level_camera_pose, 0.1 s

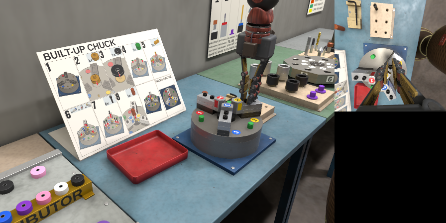R 241 356 775, 0 100 0, 79 0 -62, 12. Camera 507, 0 47 88, 100 -1 0
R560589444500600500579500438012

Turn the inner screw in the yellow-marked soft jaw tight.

R561589443500600500534500406009
